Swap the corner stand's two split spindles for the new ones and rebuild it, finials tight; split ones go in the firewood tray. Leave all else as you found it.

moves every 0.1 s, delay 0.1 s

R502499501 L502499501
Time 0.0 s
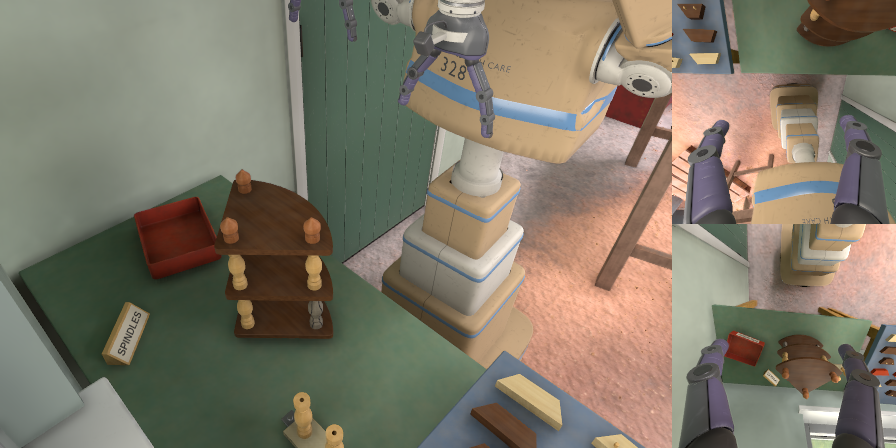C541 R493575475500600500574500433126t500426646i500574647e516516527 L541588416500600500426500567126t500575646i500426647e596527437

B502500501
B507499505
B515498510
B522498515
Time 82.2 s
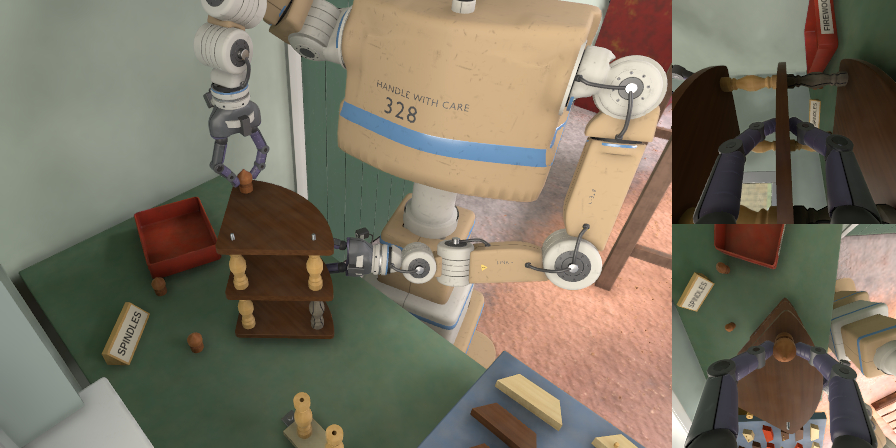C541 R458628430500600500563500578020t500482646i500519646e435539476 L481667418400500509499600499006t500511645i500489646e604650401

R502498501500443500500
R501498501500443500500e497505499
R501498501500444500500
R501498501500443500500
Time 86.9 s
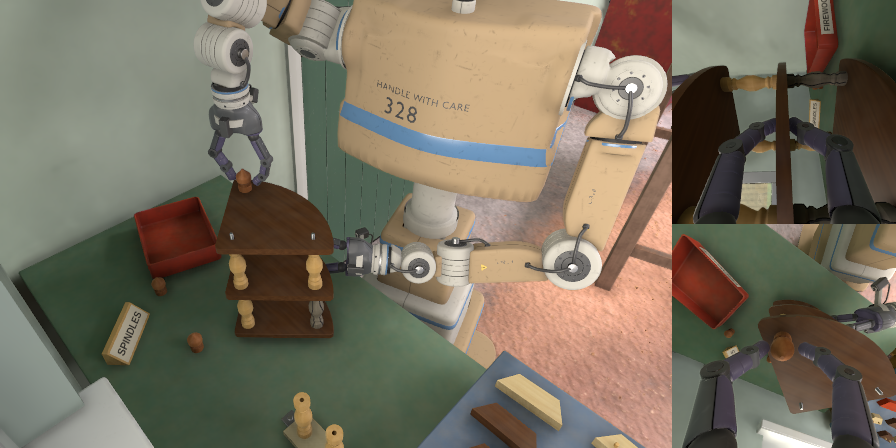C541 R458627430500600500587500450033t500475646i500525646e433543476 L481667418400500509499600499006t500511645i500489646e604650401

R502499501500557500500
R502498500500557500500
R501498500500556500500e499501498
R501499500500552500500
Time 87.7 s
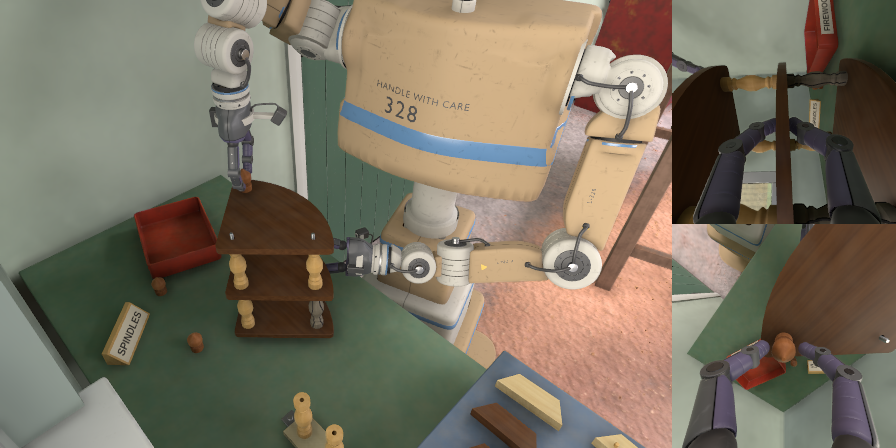C541 R458628430500600500491500400033t500475646i500525646e432544475 L481667418400500509499600499006t500511645i500489646e604650401

R501497501t500505500i500495500
R500497501
hold
R501498501500496500500t500505500i500495500
R502498501500477500500t500499500i500499500
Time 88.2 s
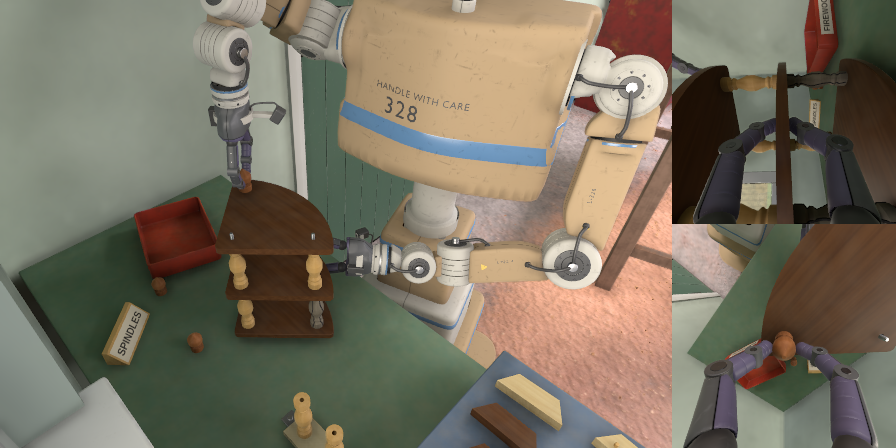C541 R457627430500600500492500400025t500479646i500521647e432544476 L481667418400500509499600499006t500511645i500489646e604650401

R502499500500456500500t500508497i500488496e502498499
R502499500500445500500t500516493i500475489
R501498501500443500500t500524489i500467483
R501498501500443500500e502497500
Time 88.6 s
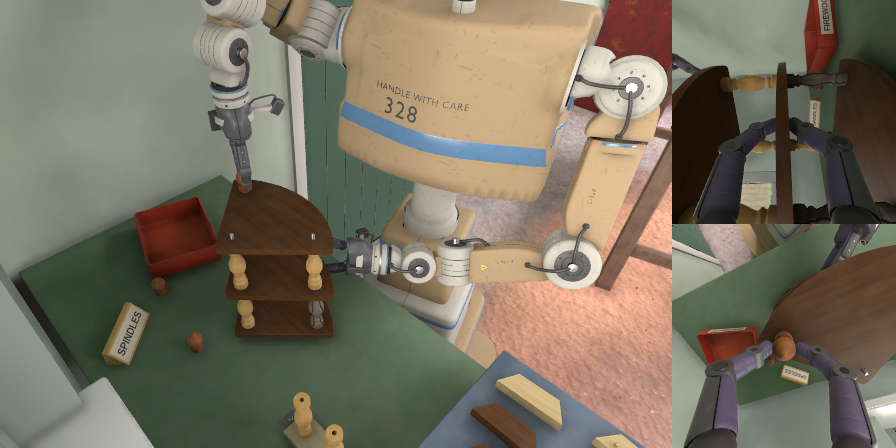C541 R457627430500600500553500415021t500481645i500518646e432543476 L481667418400500509499600499006t500511645i500489646e604651401

R502498501499444500500t500523490i500467483
R502498500499443500500
R502498500500443500500e502498499
R502498500500443501500
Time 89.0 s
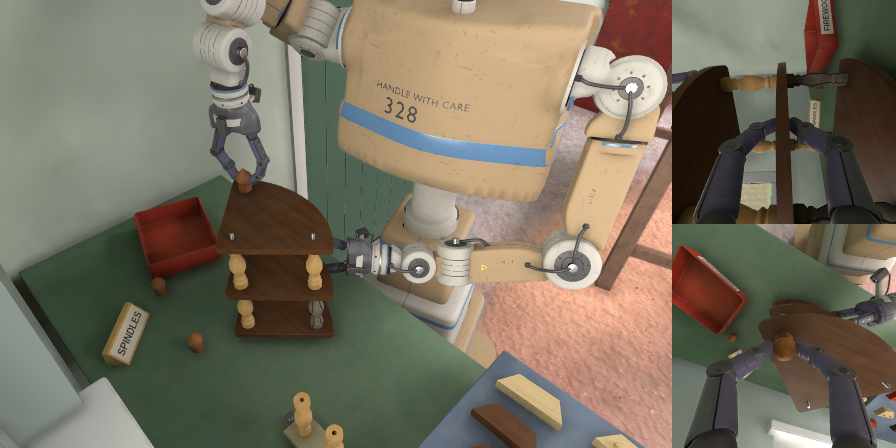C541 R457627430500600500600500493020t500482645i500518646e433542476 L481667418400500509499600499006t500511645i500489646e604651401

R502498500500443500500
R502498501500443500500e501497500
R501498501499444500500
R501498501499443500500
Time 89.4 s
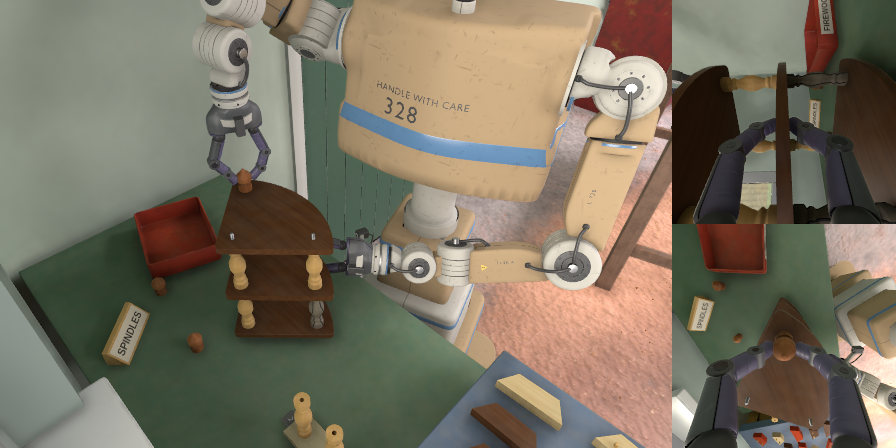C541 R457627430500600500579500562020t500482645i500518646e433541477 L481667418400500509500600499006t500511645i500489646e604650401

R501498501500444500500e502497499
R502499501500443500500
R502498501500443500500
R502498501499444500500e503498500
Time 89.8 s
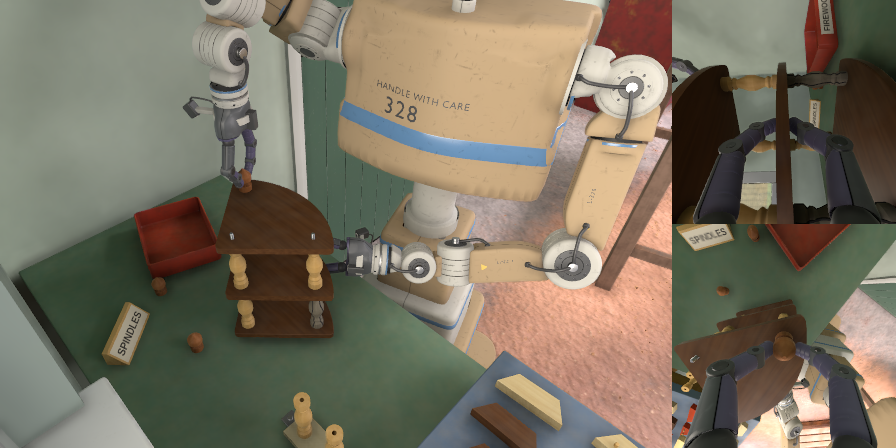C541 R457627430500600500508500600020t500482645i500518646e434540476 L481667418400499509499600499006t500511645i500489646e604650401

R501499500499443500500
R501499500500442500500
R501499501500443500500e502497499
R501499501500443500500
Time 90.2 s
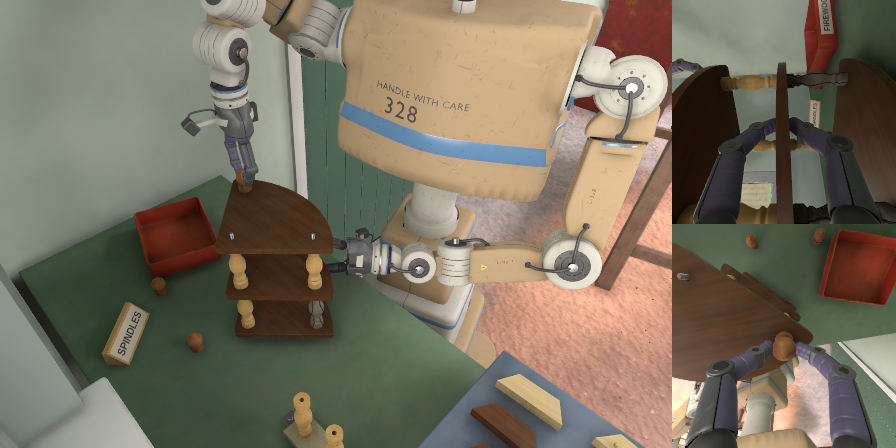C541 R457627430500600500431500573020t500482645i500518646e435539477 L481667418400500509499600499006t500511645i500489646e604650401

R502499501499442500500
R502499501499442500500
R501499501500443500500e497505498
R501499500500443500500
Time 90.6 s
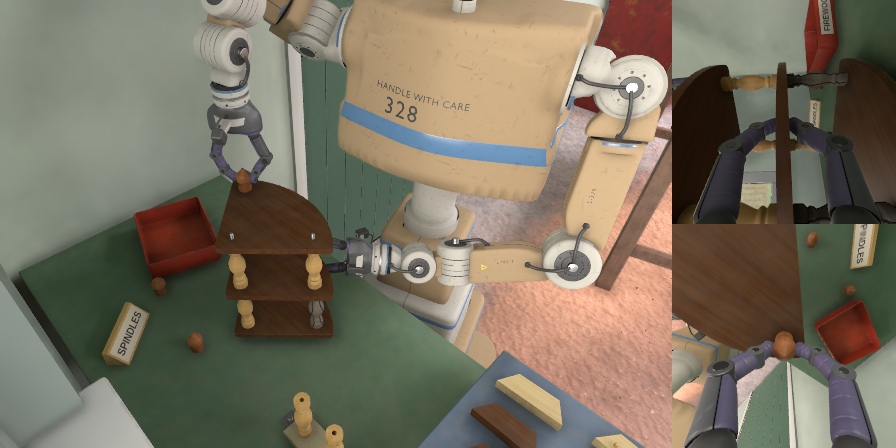C541 R457627430500600500400500497020t500482645i500518646e435540477 L481667418400500509499600499006t500511645i500489646e604650401

R501499500500448500500
R501499500500468500500
R502499501500488500500
hold
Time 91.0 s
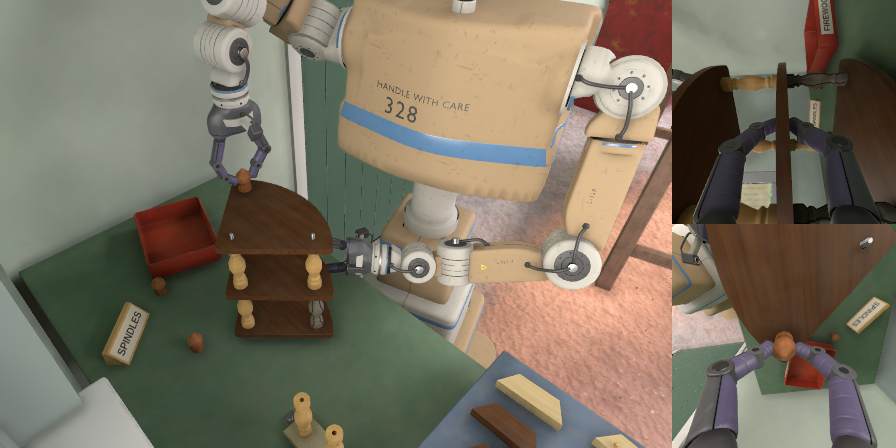C541 R457627430500600500419500441020t500482645i500518646e434540477 L481667418400500509499600499006t500511645i500489646e604651401

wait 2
Rt500517493i500474488
Rt500506498i500491497
Rt500499500i500501500
R501499500t500497500i500503500
Rt500496500i500504500
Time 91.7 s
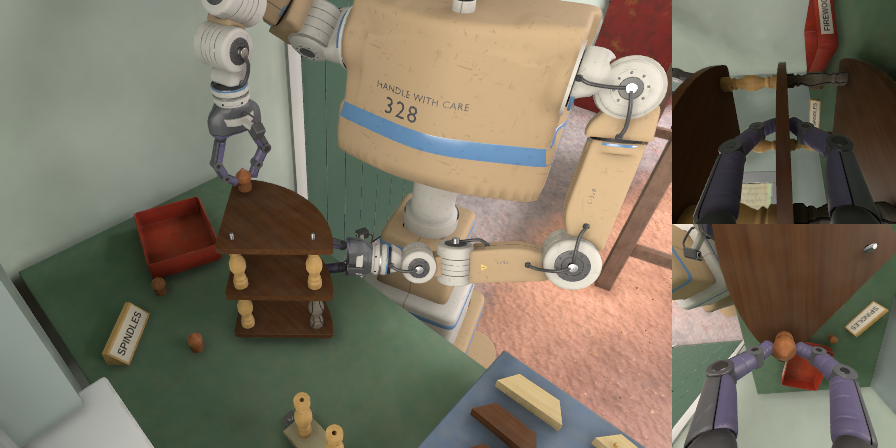C541 R457627430500600500420500440024t500479646i500521646e434540477 L481667418400500509499600499006t500511645i500489646e604651401

hold
Rt500498500
Rt500498500i500502500
R502498501500504500500
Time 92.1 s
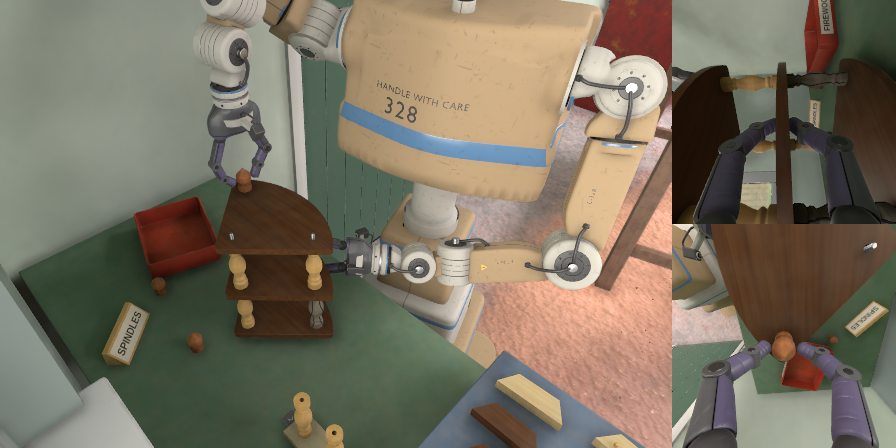C541 R457627430500600500420500440031t500476646i500524646e434540477 L481667418400500509499600499006t500511645i500489646e604651401

R502498501500523500500
R502498501500544500500t500499500e500500499
R501499500500555500500
R501499500500556501500
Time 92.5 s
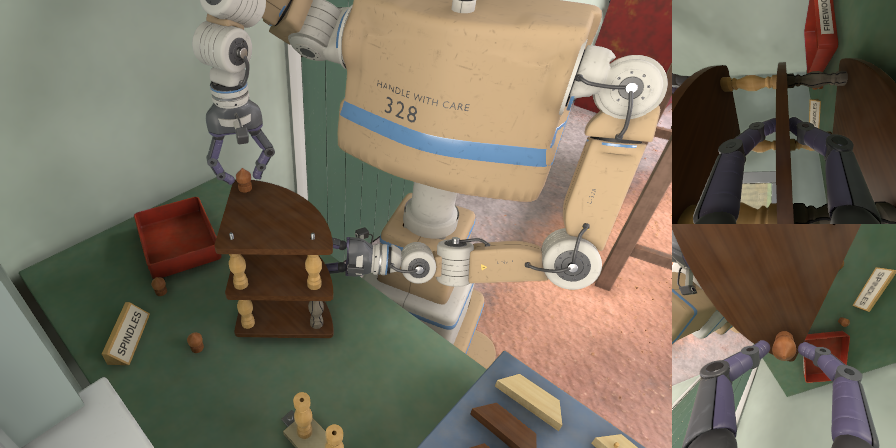C541 R457627430500600500401500489033t500475646i500525646e434540477 L481667418400500509499600499006t500511645i500489646e604650401

R502499500500557501500
R502498501500556500500e500501499
R501498501500557500500
R501498501500557500500
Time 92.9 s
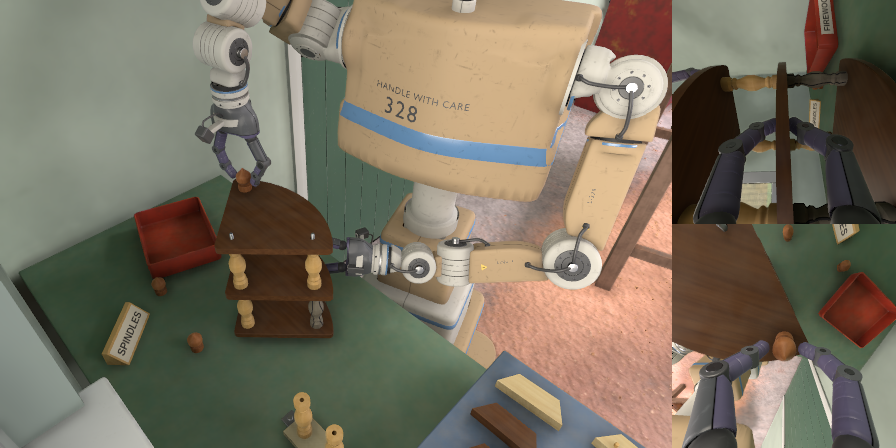C541 R457627430500600500425500567033t500475646i500525646e433541476 L481667418400500509499600499006t500511645i500489646e604650401

R502499500500557500500
R502499500500556500500e500501498
R501499501501556500500
R502498501501556500500
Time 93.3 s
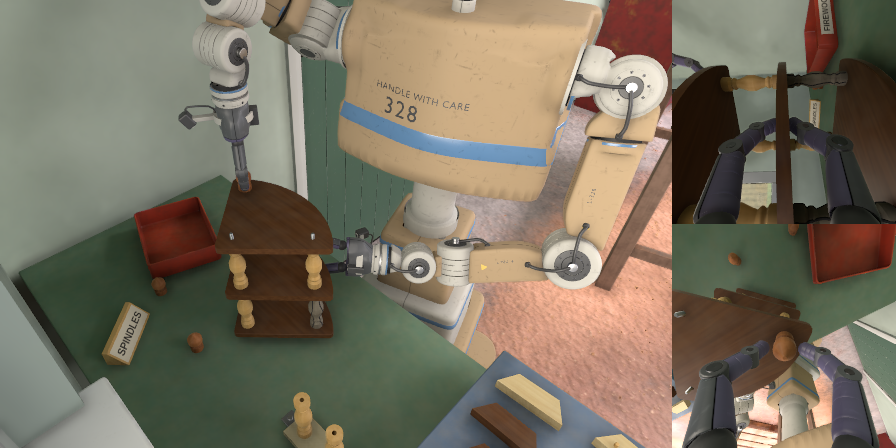C541 R457627430501600500499500600033t500475646i500525646e433542476 L481667418400500509499600499006t500511645i500489646e604650401

R502498501500557501500e500501498
R502499500500557501500
R502499500500558500500
R501498501500557500500e499503499
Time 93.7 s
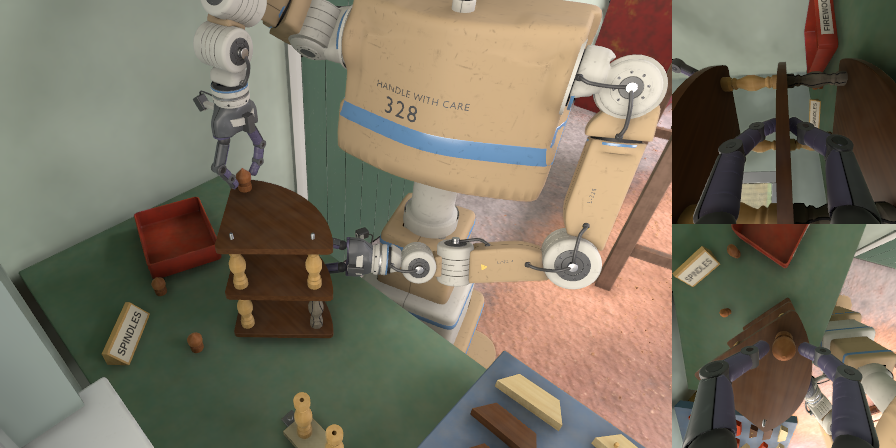C541 R458627430500600500574500567033t500475646i500525646e432543476 L481667418400500509499600499006t500511645i500489646e604650401

R501498501500557500500
R502498501500558500500e501500499
R502499500501557500500
R501499500501557500500e501499498
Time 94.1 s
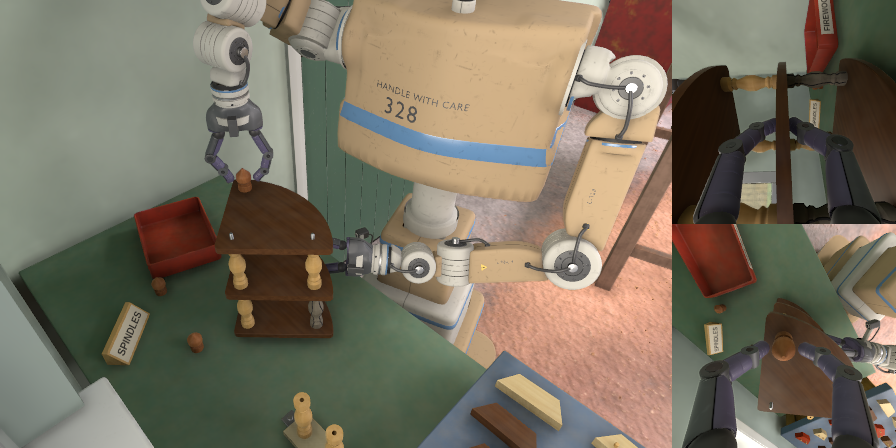C541 R457627430500600500599500489033t500475646i500525646e432544476 L481667418400500509499600499006t500511645i500489646e604651401

R501499500500556500500e503495501
R502498501500557500500
R502498501500557500500e501499499
R501499501500557500500
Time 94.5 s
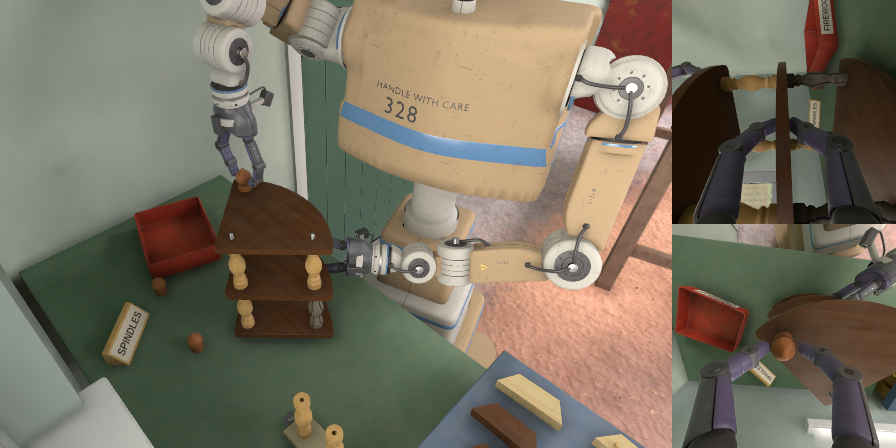C541 R457627430500600500559500419033t500475646i500525646e433542476 L481667418400500509499600499006t500511645i500489646e604650401

R501499500500557501500
R502498500500553500500
R502498501500533500500e501500499
R501499501500512500500
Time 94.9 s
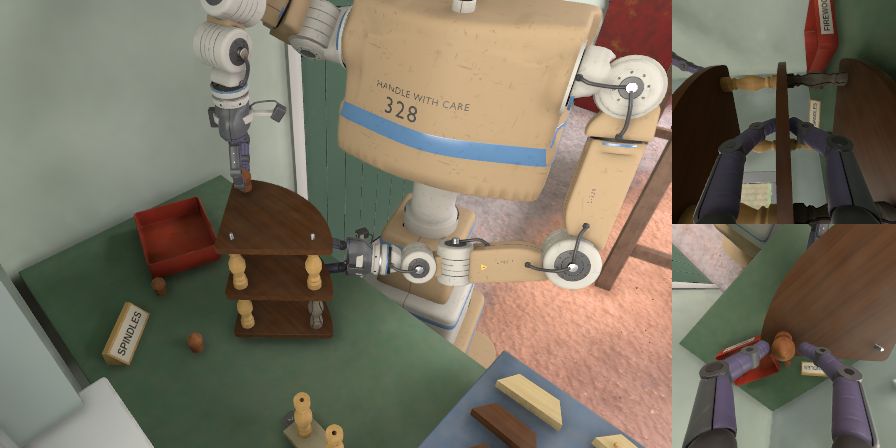C541 R457627430500600500493500400033t500475646i500525646e432543476 L481667418400500509499600500006t500511645i500489646e604650401

hold
R502498500500500500500
R502498501
hold
Rt500504500i500496500
hold
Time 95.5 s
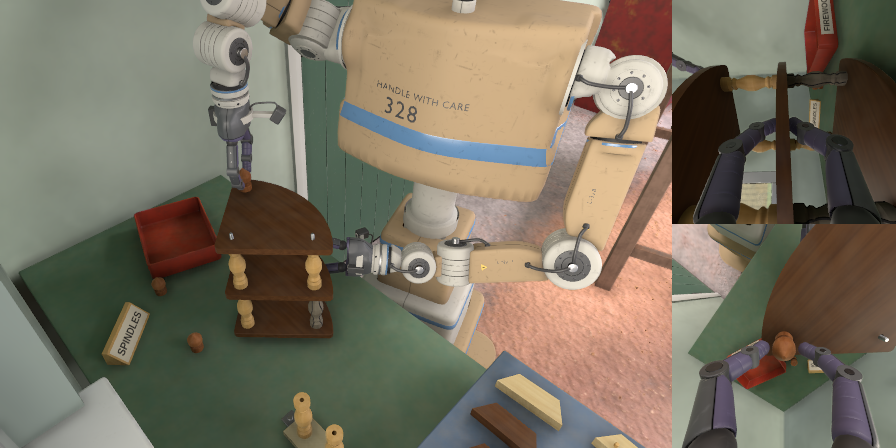C541 R457627430500600500491500400033t500475646i500525646e432543476 L481667418400500509499600499006t500511645i500489646e604650401

Ri500496500
Rt500504500i500496500
Ri500496500
Rt500499500i500499500
Rt500508497i500487495
Rt500517493i500475489
Rt500523490i500467483
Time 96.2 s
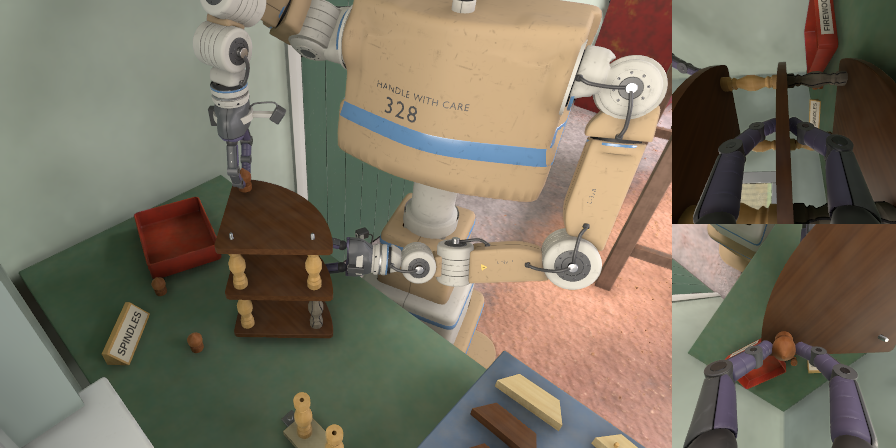C541 R457627430500600500491500400021t500481645i500519646e432543476 L481667418400500509499600499006t500511645i500489646e604650401

hold
R502499501500496500500t500522490i500468484
R502499501500477500500
R501498501500456500500
R501498501500445500500e502498500
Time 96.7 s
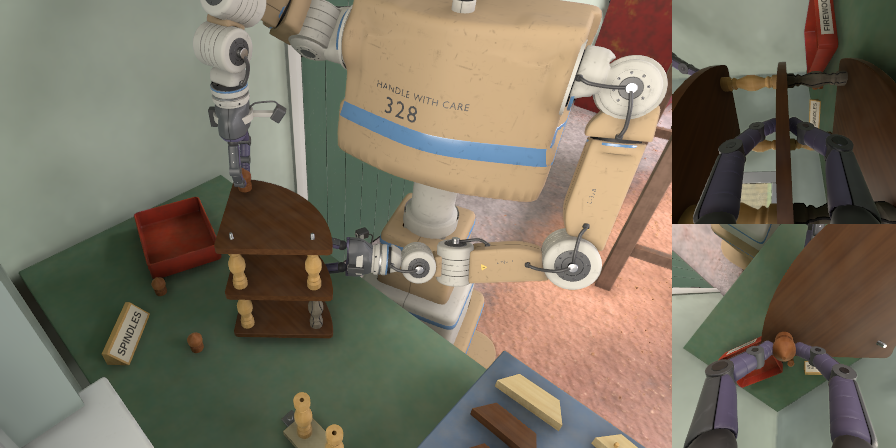C541 R457627430500600500514500401021t500481645i500518646e432543476 L481667418400500509499600499006t500511645i500489646e604650401

R501499501500444500500
R502499500500443500500
R502498500499443500500e502497499
R502498500499443500500
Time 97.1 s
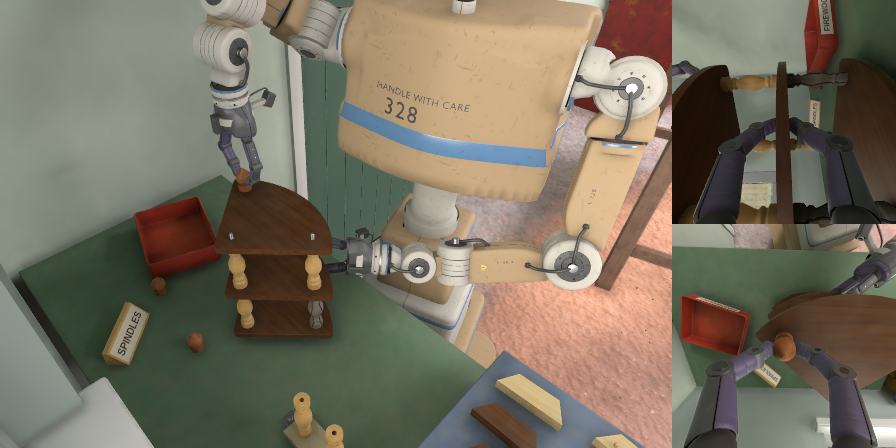C541 R457627430500600500588500452020t500481645i500518646e433542476 L481667418400500509499600499006t500511645i500489646e604651401

R502499501500443500500
R502499501500443500500e502498499
R501499500500443500500
R501499500499444500500
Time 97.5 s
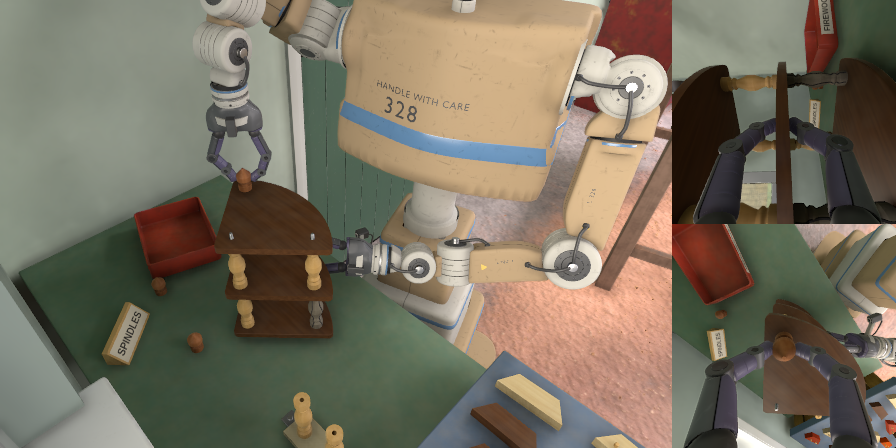C541 R457627430500600500597500524020t500481645i500518646e433541476 L481667418400499509499600499006t500511645i500489646e604650401

R502499501499444500500e502498500
R502499501500443500500
R502499501500442500500
R501499501500443500500
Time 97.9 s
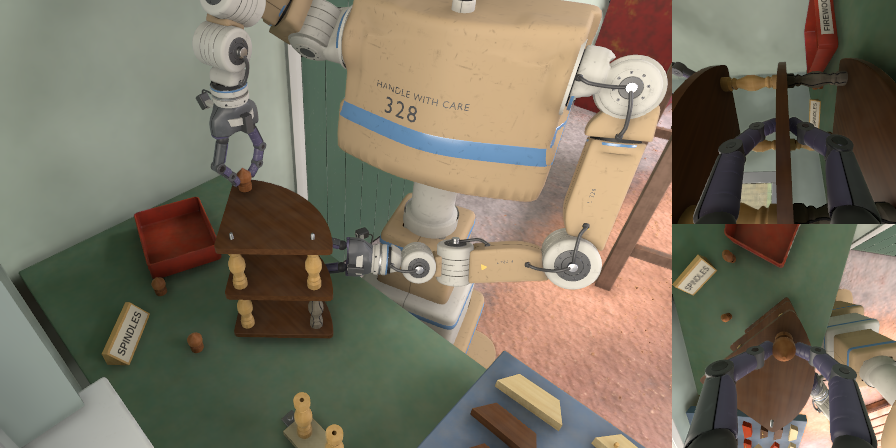C541 R457627430500600500537500593020t500481645i500518646e434541477 L481667418400500509499600499006t500511645i500489646e604650401

R501499501499444500500e503497500
R502499501499443500500
R502499501500443500500
R501499500500443500500
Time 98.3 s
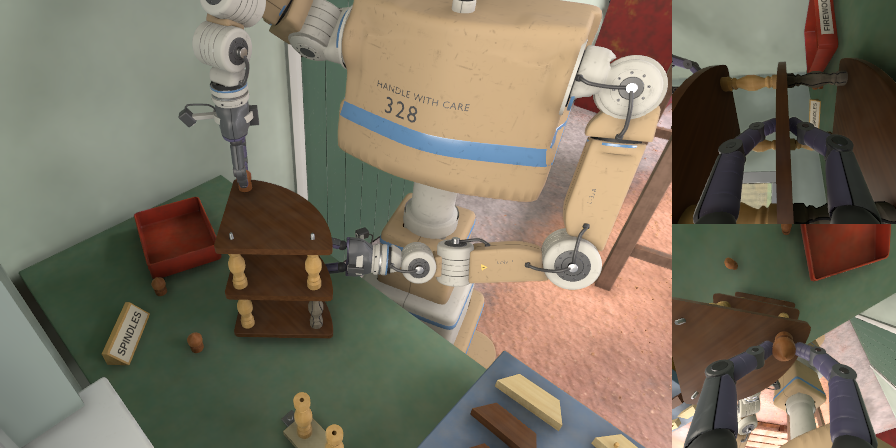C541 R457627430500600500466500594020t500481645i500518646e435540477 L481667418400500509499600499006t500511645i500489646e604650401

R501499500500444500500e502498499
R501499501499444500500
R502499501499443500500
R502499501500444500500e497504497
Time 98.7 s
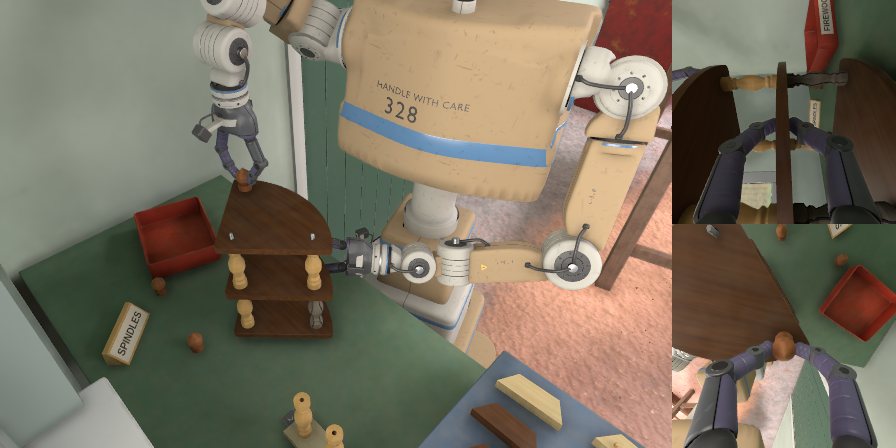C541 R457627430500600500408500538020t500481645i500518646e435539477 L481667418400500509499600499006t500511645i500489646e604651401

R501499501500443500500
R501499500500444500500
R501499501500447500500
R502499501500466500500
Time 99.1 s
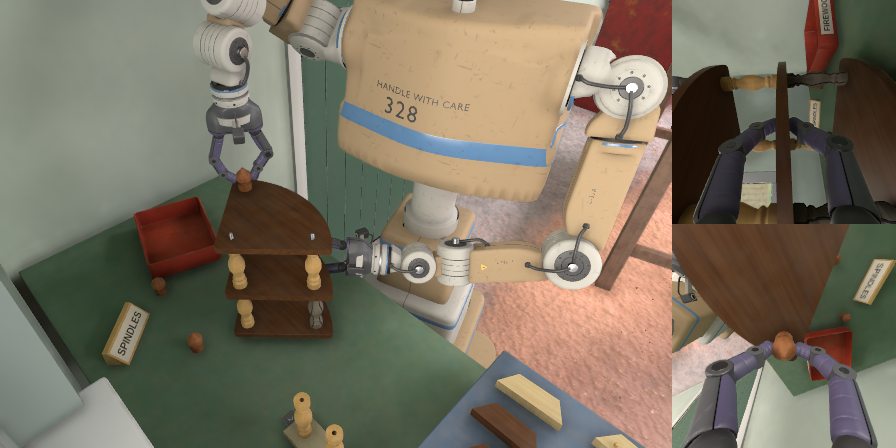C541 R457627430500600500409500458020t500481645i500518646e434540477 L481667418400500509499600499006t500511645i500489646e604650401

R502499501500488500500
hold
R501499500500500500500
hold
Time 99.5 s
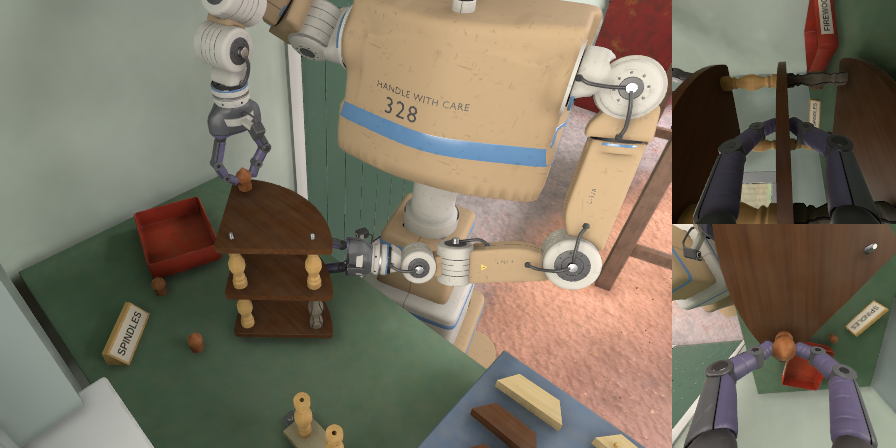C541 R457627430500600500420500441020t500481645i500518646e434540477 L481667418400500509499600499006t500511645i500489646e604650401

hold
Rt500517493i500475489
Rt500506498i500491497
Rt500499500i500501500
Rt500497500i500503500
Rt500497500i500503500
hold
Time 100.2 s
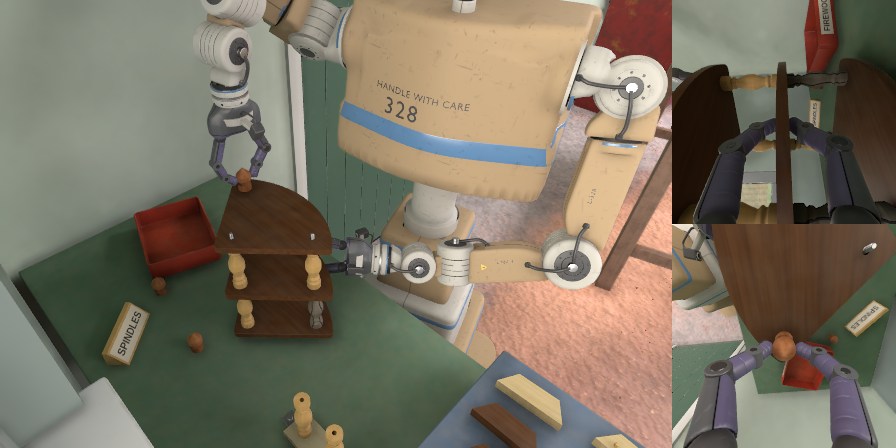C541 R457627430500600500419500441026t500478645i500521646e434540477 L481667418400500509499600499006t500511645i500489646e604650401

R502499501
Rt500499500i500502500
R502498501500504500500t500498500i500502500
R502498500500523500500t500498501i500502501e501499499
R501499500500544500500t500498501
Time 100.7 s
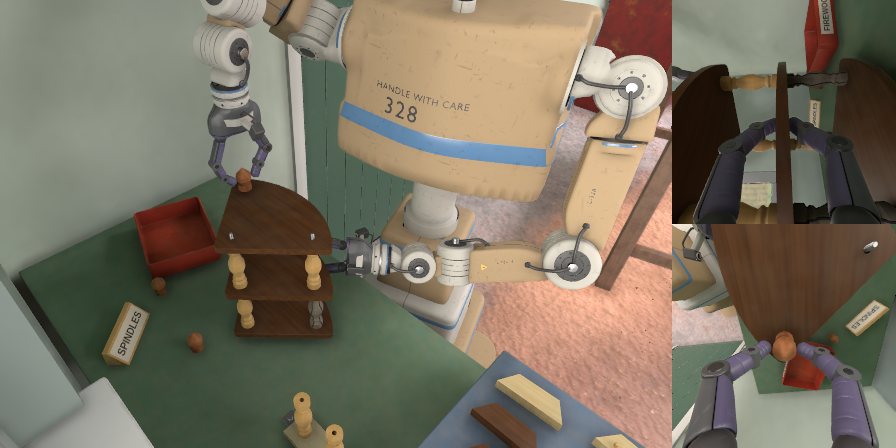C541 R457627430500600500416500446031t500476645i500523646e434540477 L481667418400500509499600499006t500511645i500489646e604650401

R501499501500554500500
R501498501500557500500i500501500e499502499
R502498500500558501500
R502498500500557501500
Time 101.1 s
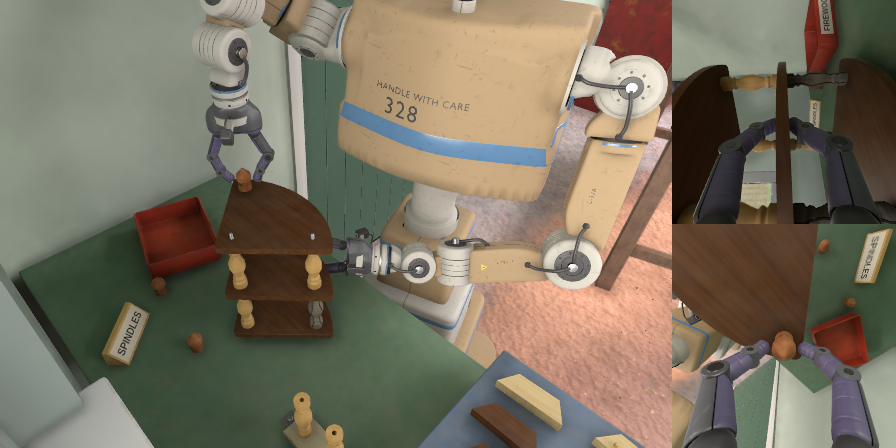C541 R457627430500600500402500522034t500475646i500525647e434541477 L481667418400500509500600499006t500511645i500489646e604650401

R502499501500555500500e499502499
R501499501500557500500
R501499501501556500500
R502499500501556500500
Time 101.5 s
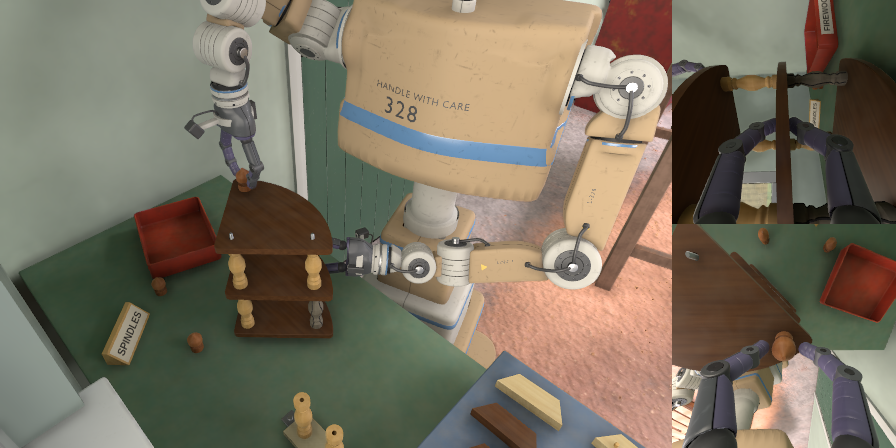C541 R457627430500600500450500587034t500475646i500525647e433542476 L481667418400500509499600499006t500511645i500489646e604650401

R502498500500557500500e501501499
R501498501500558501500
R502498501500556501500
R502499500500557500500
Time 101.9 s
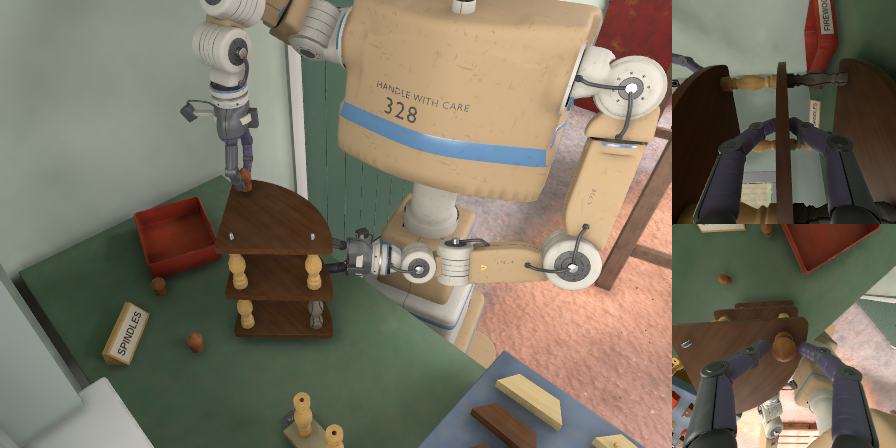C541 R457627430500600500532500595034t500475646i500525647e432543476 L481667418400500509499600499006t500511645i500489646e604651401

R501499500500556500500e500501498
R501499501501556500500
R502498501500558500500
R502498501500557500500e499501499
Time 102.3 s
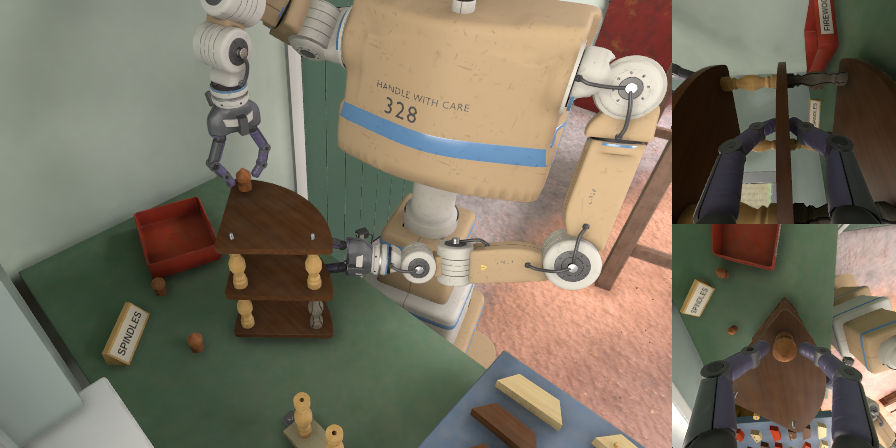C541 R457627430500600500591500541034t500475646i500525647e432544476 L481667418400500509499600499006t500511645i500489646e604651401

R501499501500557500500
R502499500500557500500
R502499500501556500500e502499498
R502498501501557500500e506493500
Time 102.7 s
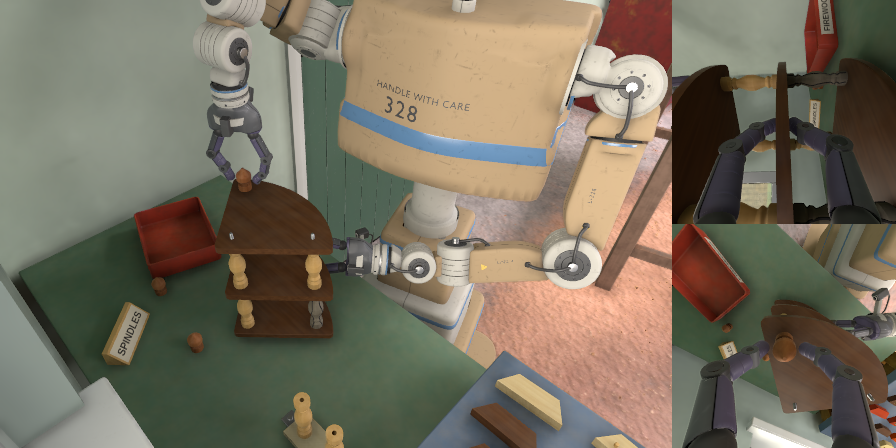C541 R457627430500600500587500450034t500475646i500525647e432544476 L481667418400499509499600500006t500511645i500489646e604650401

R502498501500557500500
R502498501500557500500e501499499
R501499500500556500500
R501498500500553501500
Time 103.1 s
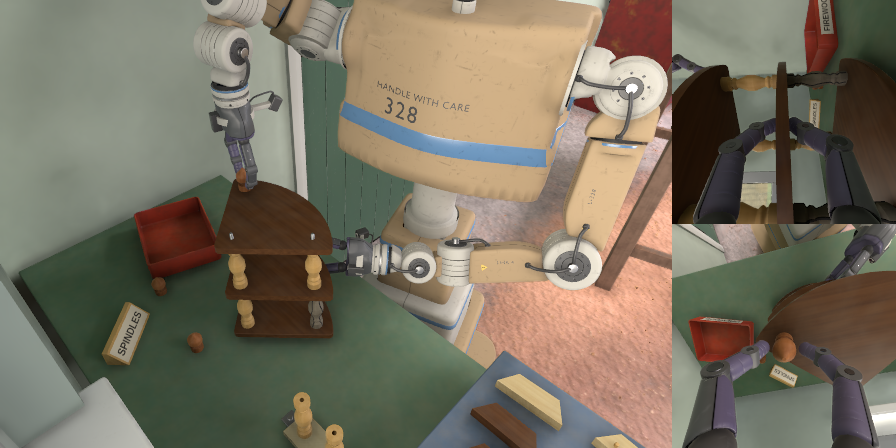C541 R457627430500600500520500402034t500475646i500525647e433543476 L481667418400500509499600499006t500511645i500489646e604650401

R501498501500533500500
R502499501500512500500
hold
hold
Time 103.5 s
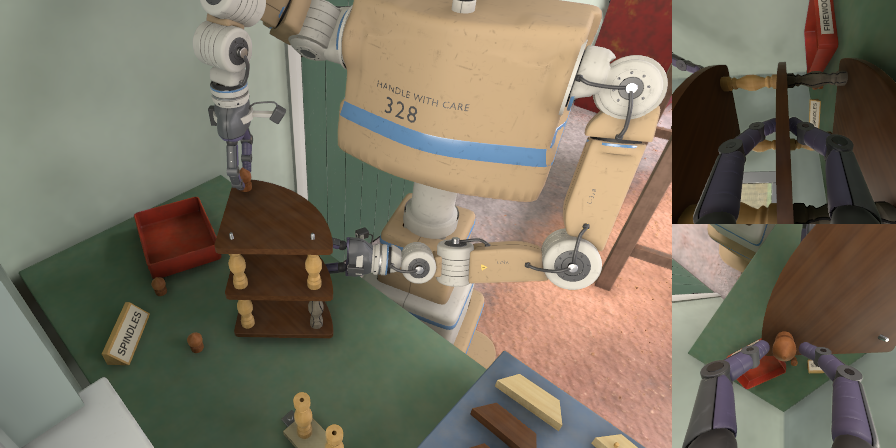C541 R457627430500600500491500400034t500475646i500525647e432543476 L481667418400500509499600499006t500511645i500489646e604651401

R501497500500500500500t500505500i500495500
hold
R502497500t500505500i500495500
R502498500500496500500t500505500i500495500
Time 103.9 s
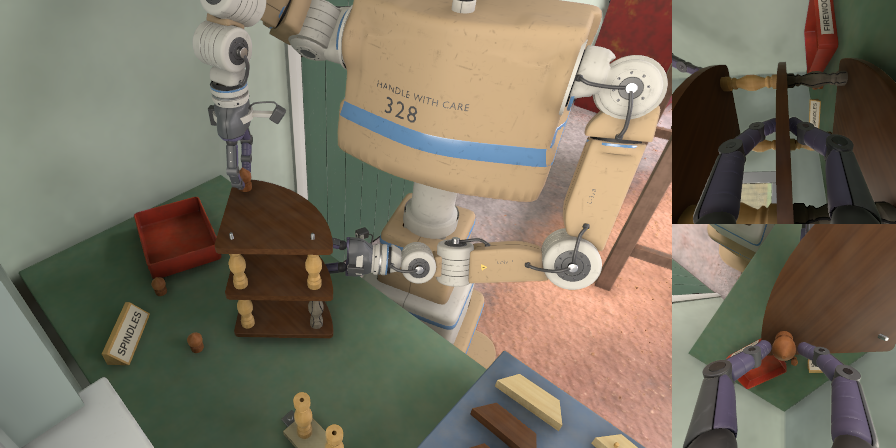C541 R457627430500600500491500400026t500479646i500522647e432543476 L481667418400500509499600499006t500511645i500489646e604651401

R502498500500477500500t500501500i500495500
R502499500500456500500t500502499i500498499e502497500
R501499501500446500500t500511496i500486495
R501499501500443500500t500520492i500474488
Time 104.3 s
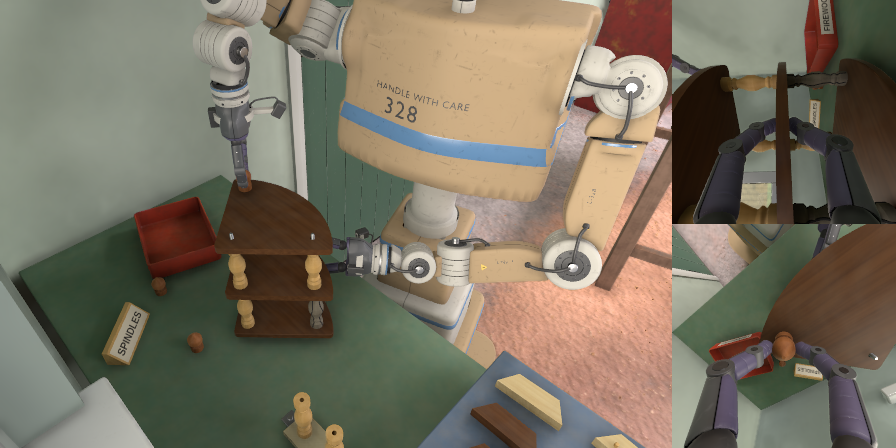C541 R457627430500600500533500405024t500479646i500520647e433542476 L481667418400499509499600500006t500511645i500489646e604651401

R502498501499442500500t500525488i500466482e501498501
R502498500499443500500t500523489
R502498500500443500500t500523489i500466482
R502499500500443500500e502497498
